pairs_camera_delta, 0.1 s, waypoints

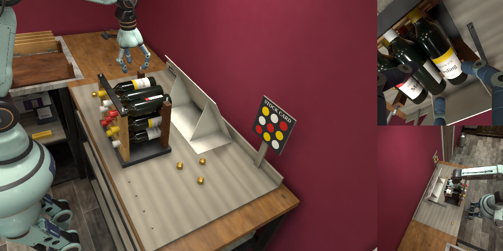R -218 -237 1058, -3 74 67, 55 -55 63, 70, tips 0 -43 147, 37 21 147, -37 21 146. Base. Camera 868, 11 -75 -65

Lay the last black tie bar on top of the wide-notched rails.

position x=+48 y=-47 z=+92 rotation rx=+0.4 ry=-20.4 rz=-24.3 grip=-1 thumb thumb_x=+0 thumb_y=-1 thumb_z=+0 index index_x=-1 index_y=+0 index_z=+0 middle middle_x=+0 middle_y=+0 middle_z=+0 | base forward=+0 left=+0 turn_left=+0.0
